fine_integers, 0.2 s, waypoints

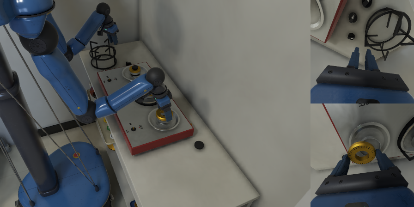R 512 -288 158, 24 -1 -97, 0 100 -1, 79. L 470 361 185, 23 13 -96, -50 87 -1, 22. Base. Camera 102 -1039 1007, 32 66 -68, 92 -40 4
51227,-28751,15819,30,28962,-107,7881,47033,36143,18451,-7498,27830,917,2160,0,0,0

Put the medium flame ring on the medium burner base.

52485,-26369,14675,29,28940,-23,6908,45671,41309,19126,-9194,27226,1234,2160,-2,-5,-2
